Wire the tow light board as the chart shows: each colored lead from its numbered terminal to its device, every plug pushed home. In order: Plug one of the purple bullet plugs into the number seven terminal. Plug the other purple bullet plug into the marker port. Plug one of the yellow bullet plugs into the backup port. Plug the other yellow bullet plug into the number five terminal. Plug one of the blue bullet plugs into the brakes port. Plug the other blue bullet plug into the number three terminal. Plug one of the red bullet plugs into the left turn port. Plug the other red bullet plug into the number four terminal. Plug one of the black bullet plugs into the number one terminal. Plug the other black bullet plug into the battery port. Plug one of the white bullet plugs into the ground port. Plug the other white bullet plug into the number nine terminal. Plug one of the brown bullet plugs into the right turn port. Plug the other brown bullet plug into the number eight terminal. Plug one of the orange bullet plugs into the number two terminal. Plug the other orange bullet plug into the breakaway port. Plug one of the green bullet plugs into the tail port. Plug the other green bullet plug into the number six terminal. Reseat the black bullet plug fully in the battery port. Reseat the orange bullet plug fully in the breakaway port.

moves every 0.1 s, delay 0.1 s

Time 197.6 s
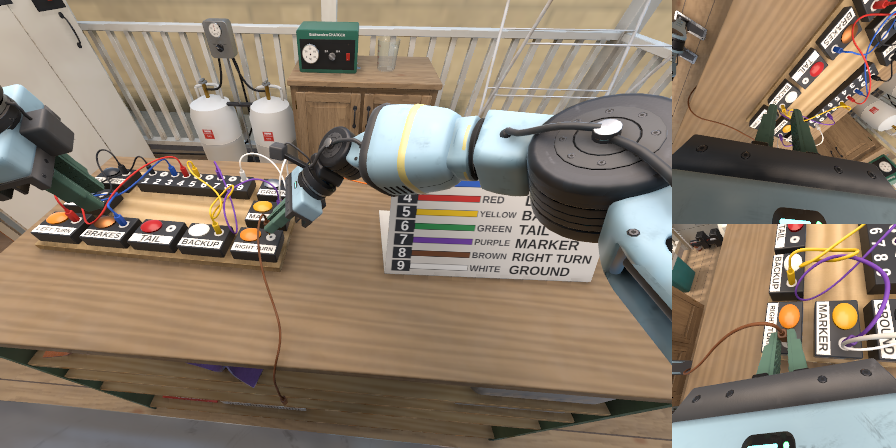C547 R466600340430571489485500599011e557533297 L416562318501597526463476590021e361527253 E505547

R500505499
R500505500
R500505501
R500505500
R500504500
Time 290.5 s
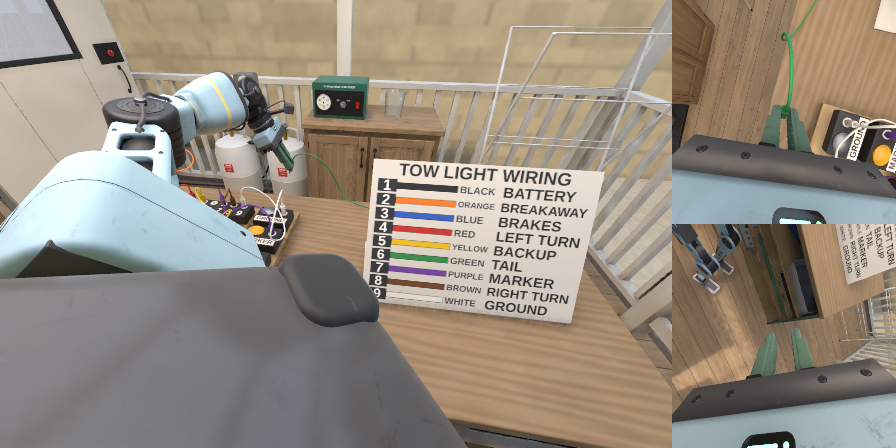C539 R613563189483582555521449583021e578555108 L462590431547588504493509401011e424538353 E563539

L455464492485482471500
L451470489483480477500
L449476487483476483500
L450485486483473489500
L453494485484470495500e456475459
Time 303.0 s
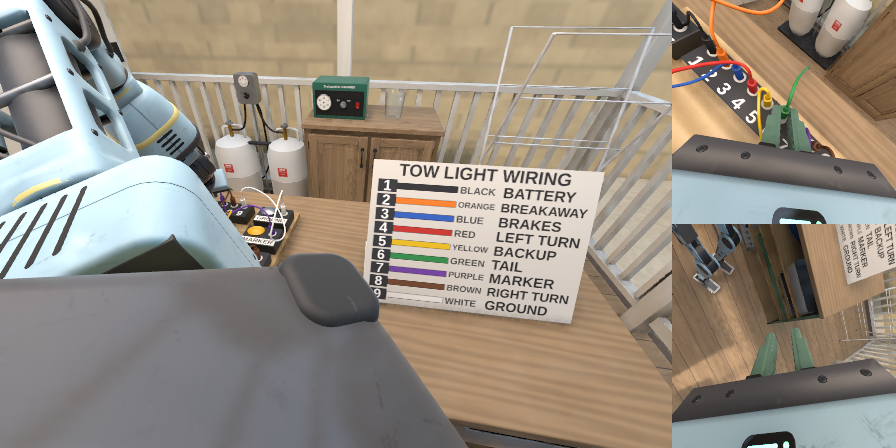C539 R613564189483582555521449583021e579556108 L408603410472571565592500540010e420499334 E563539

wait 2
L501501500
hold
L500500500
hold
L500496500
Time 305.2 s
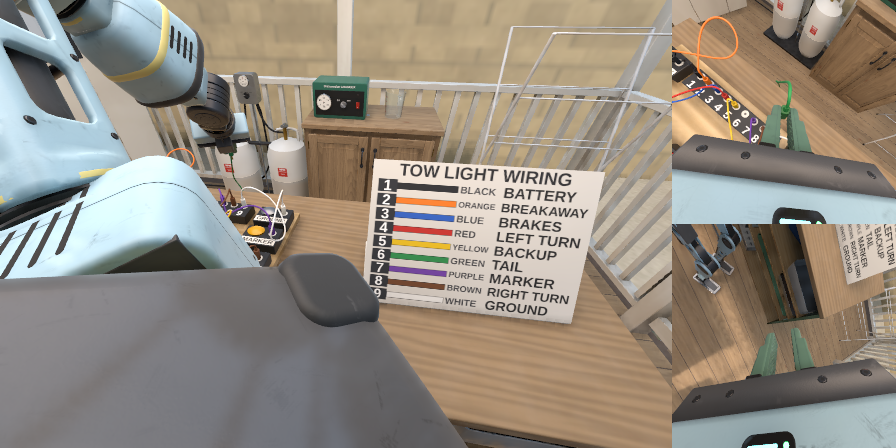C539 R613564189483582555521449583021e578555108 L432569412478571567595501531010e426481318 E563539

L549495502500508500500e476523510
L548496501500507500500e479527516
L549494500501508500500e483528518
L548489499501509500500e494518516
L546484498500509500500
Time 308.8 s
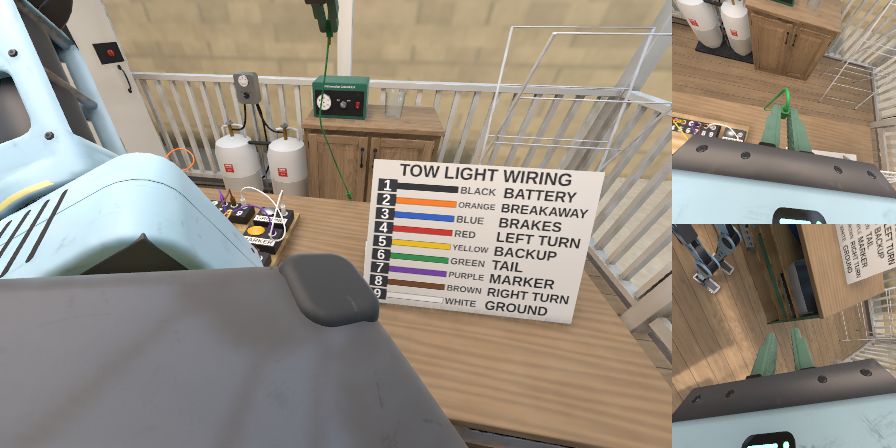C539 R613564189483582555521449583021e579556107 L496505397512571570599500483010e423490327 E563539

L494489484e494506502
L494493486e494504499
L495495488e495500495
L497497491
hold
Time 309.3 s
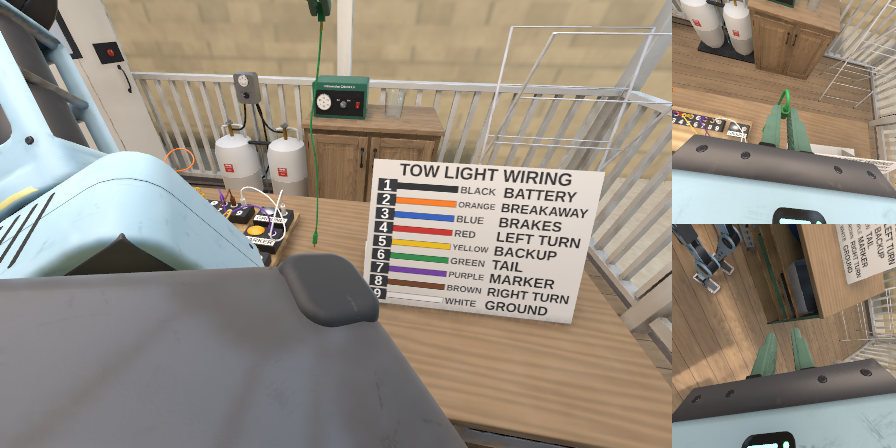C539 R613563189483582555521449583021e579555107 L493500390512570570599500483010e420491325 E563539

hold
hold
hold
hold
L500499500
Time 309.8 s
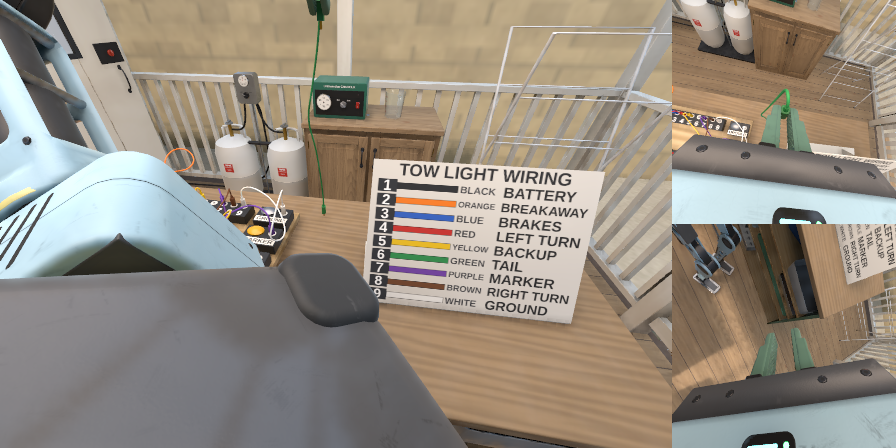C539 R613563189483582555521449583021e579555108 L493500389512571570599500483010e419491325 E563539

hold
hold
hold
hold
hold
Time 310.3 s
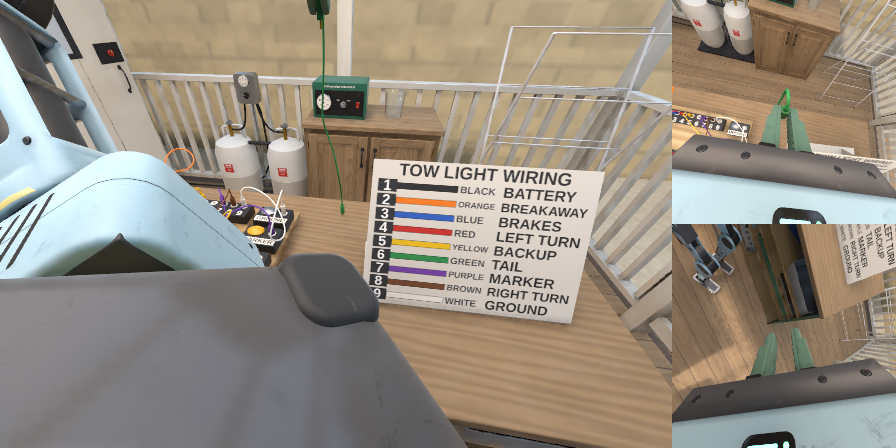C539 R613563189483582555521449583021e579555108 L493500389512571570599500483010e419491325 E563539

hold
hold
hold
hold
hold
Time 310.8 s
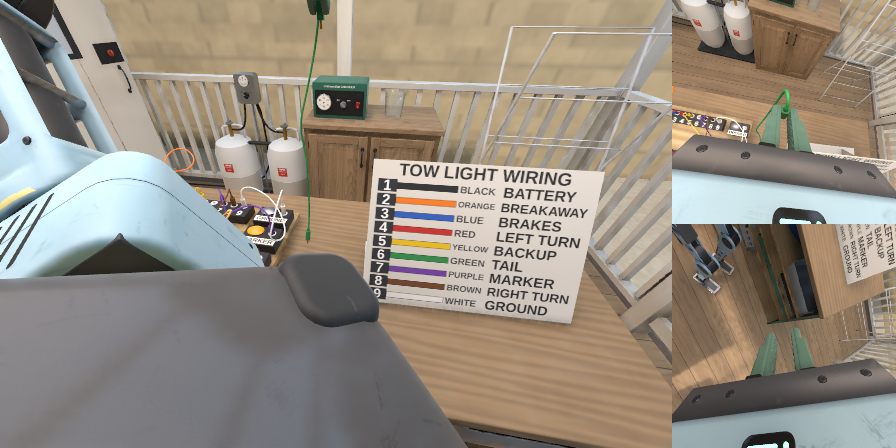C539 R613563189483582555521449583021e579555108 L493500389512571570599500483010e419491325 E563539

hold
hold
hold
hold
hold
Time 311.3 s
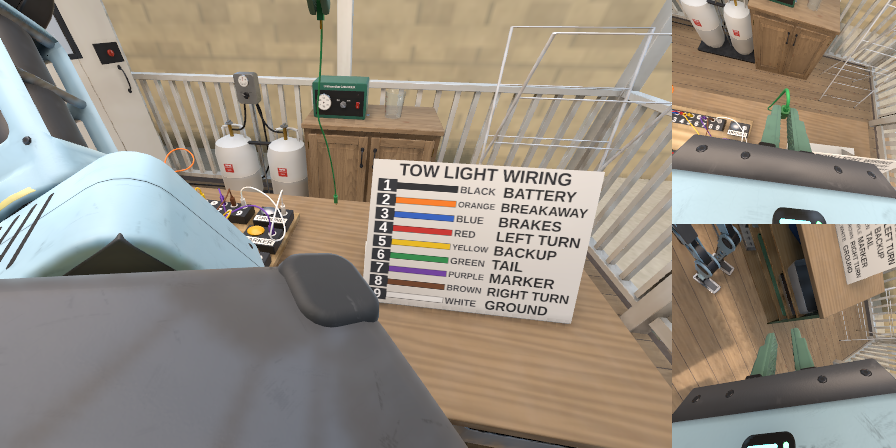C539 R613563189483582555521449583021e579555108 L493500389512571570599500483010e419491325 E563539

hold
hold
hold
hold
hold
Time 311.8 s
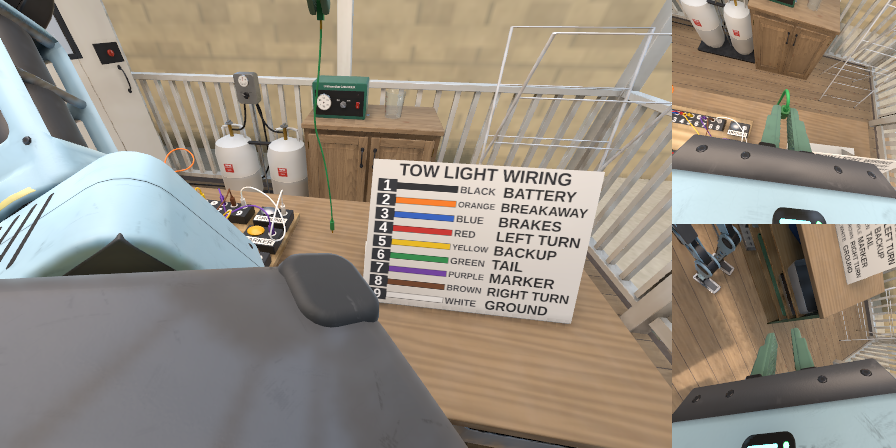C539 R613563189483582555521449583021e579555108 L493500389512571570599500483010e419491325 E563539

hold
hold
hold
hold
hold
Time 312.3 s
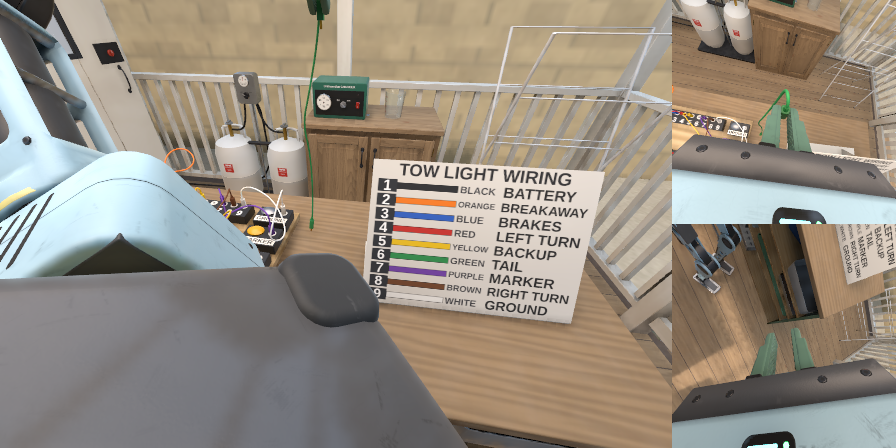C539 R613563189483582555521449583021e579555108 L493500389512571570599500483010e419491325 E563539

hold
hold
hold
hold
hold
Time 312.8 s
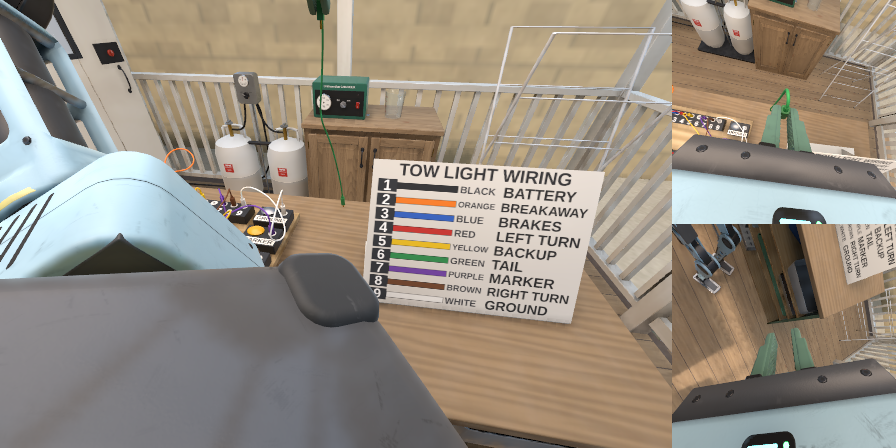C539 R613563189483582555521449583021e579555108 L493500389512571570599500483010e419491325 E563539

hold
hold
hold
hold
hold
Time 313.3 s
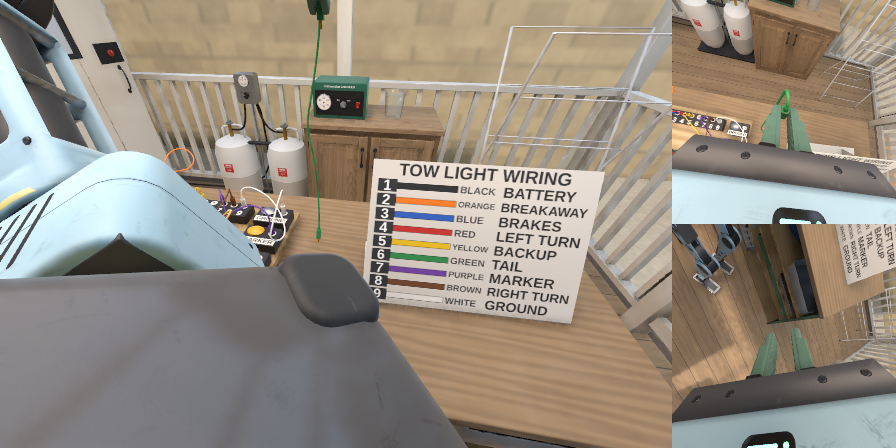C539 R613563189483582555521449583021e579555108 L493500389512571570599500483010e419491325 E563539

hold
hold
hold
hold
hold
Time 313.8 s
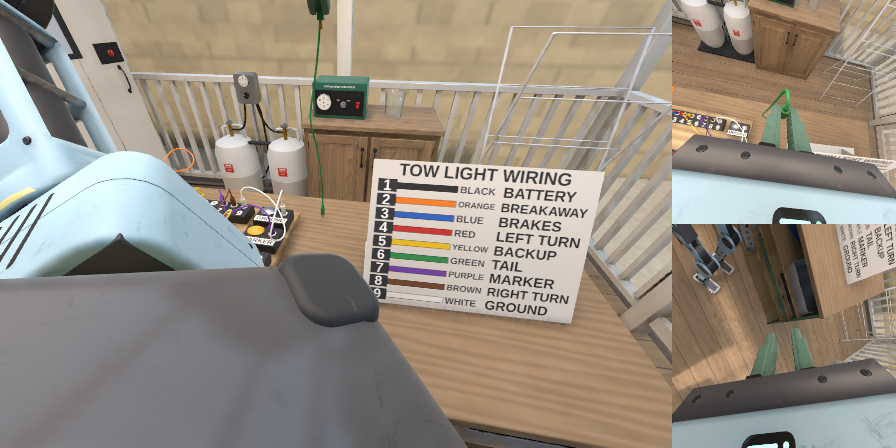C539 R613563189483582555521449583021e579555108 L493500389512571570599500483010e419491325 E563539

hold
hold
hold
hold
hold
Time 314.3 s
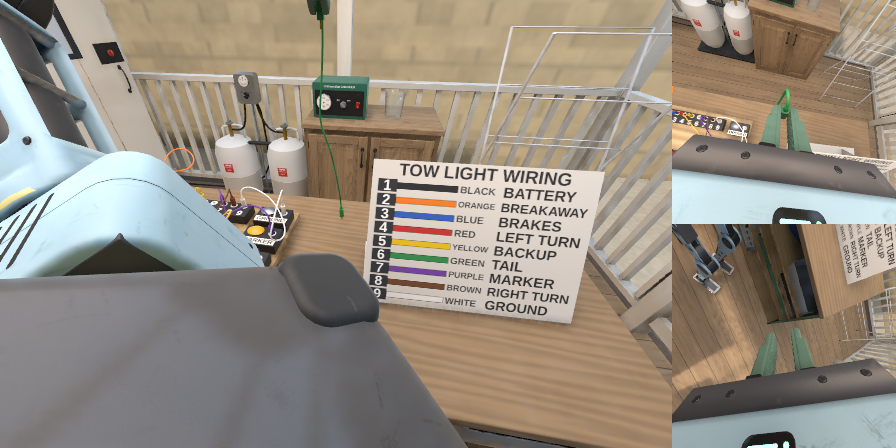C539 R613563189483582555521449583021e579555108 L493500389512571570599500483010e419491325 E563539

hold
hold
hold
hold
hold
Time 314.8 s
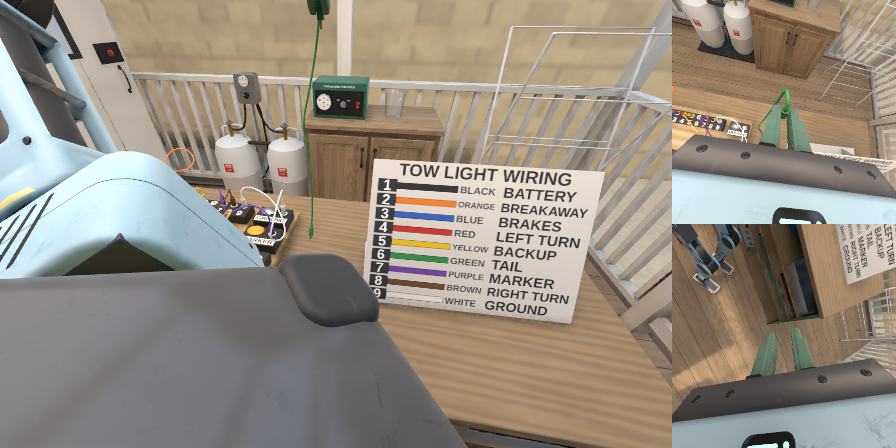C539 R613563189483582555521449583021e579555108 L493500389512571570599500483010e419491325 E563539

hold
hold
hold
hold
hold
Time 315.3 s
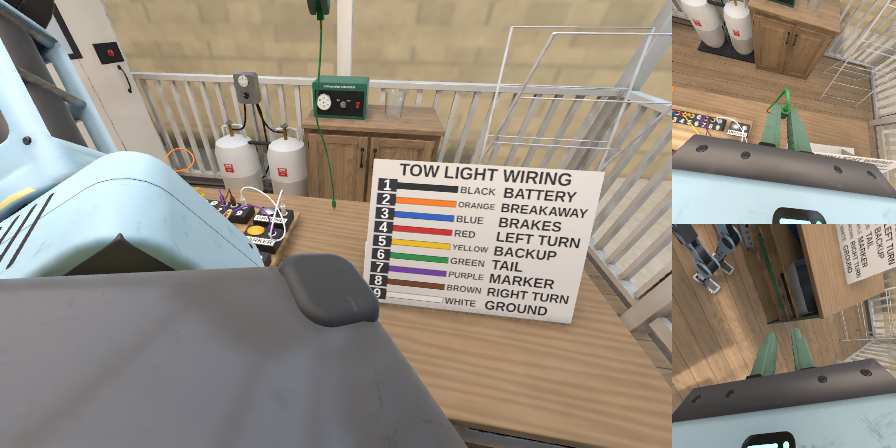C539 R613563189483582555521449583021e579555108 L493500389512571570599500483010e419491325 E563539

hold
hold
hold
hold
hold
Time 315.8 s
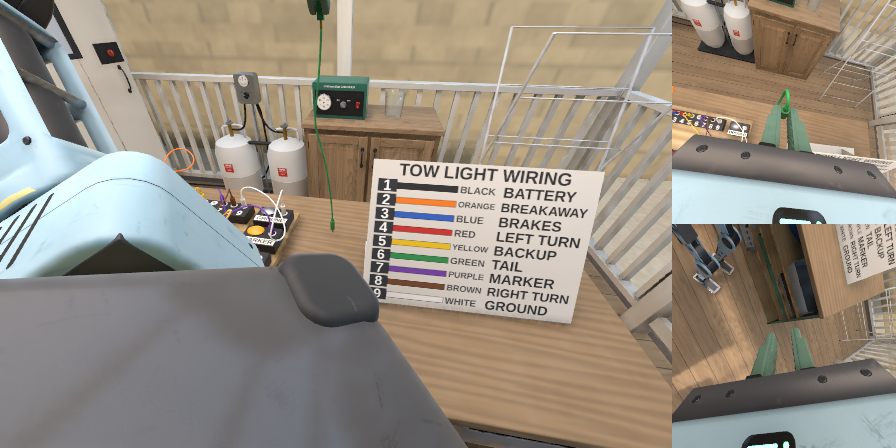C539 R613563189483582555521449583021e579555108 L493500389512571570599500483010e419491325 E563539

hold
hold
hold
hold
hold
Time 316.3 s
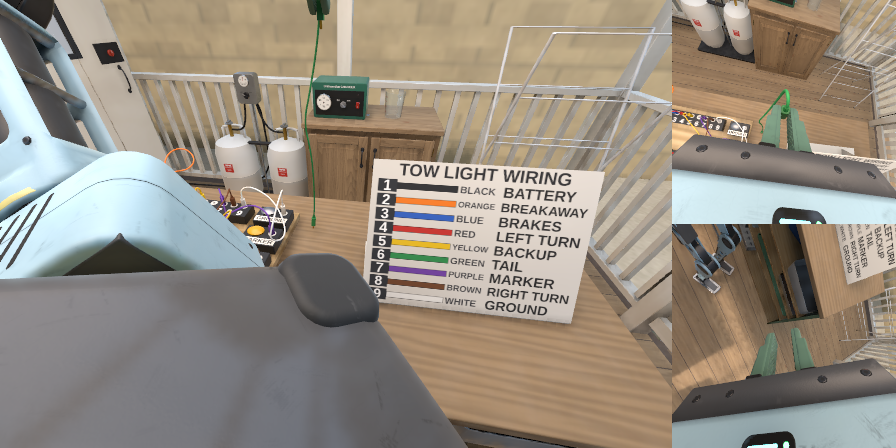C539 R613563189483582555521449583021e579555108 L493500389512571570599500483010e419491325 E563539

hold
hold
hold
hold
hold
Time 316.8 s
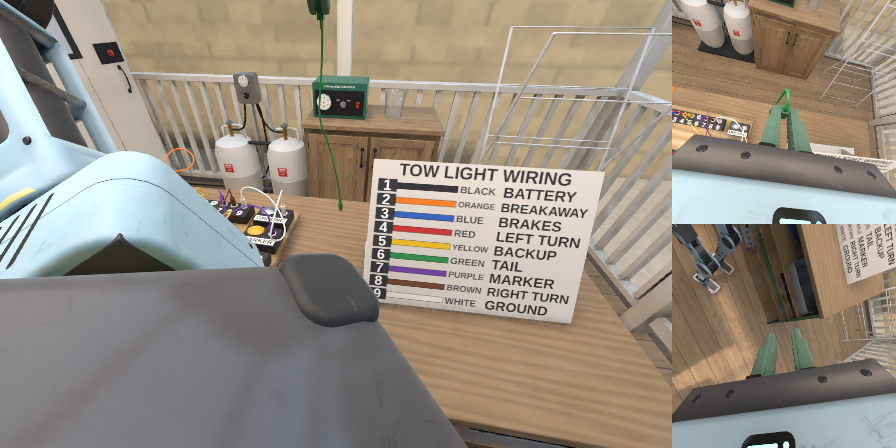C539 R613563189483582555521449583021e579555108 L493500389512571570599500483010e419491325 E563539

hold
hold
hold
hold
hold
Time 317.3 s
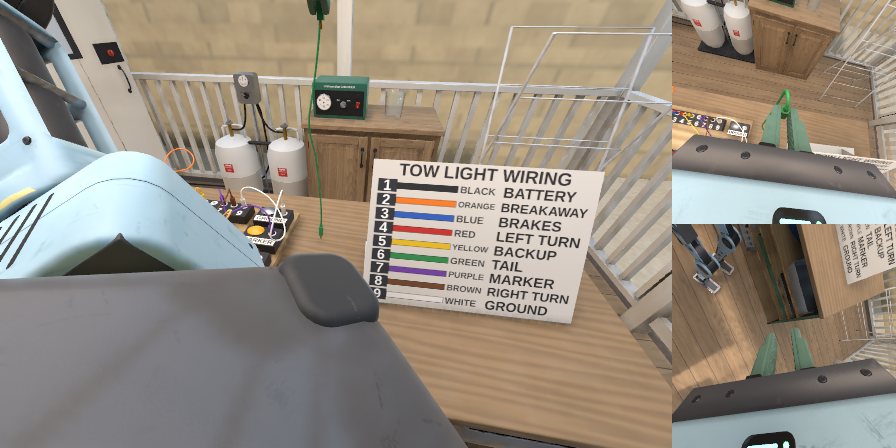C539 R613563189483582555521449583021e579555108 L493500389512571570599500483010e419491325 E563539

hold
hold
hold
hold
hold
